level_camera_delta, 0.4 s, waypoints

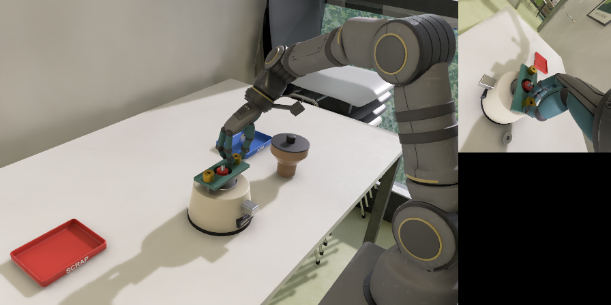R 42 461 783, 0 100 1, -88 0 -47, 14, tips 14 25 104, 21 51 105, 5 52 105. Base. Camera 1334, 3 50 87, 100 -6 0

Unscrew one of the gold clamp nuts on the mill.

R498499499499388500486t501528488i497487495m499487494 B500500500
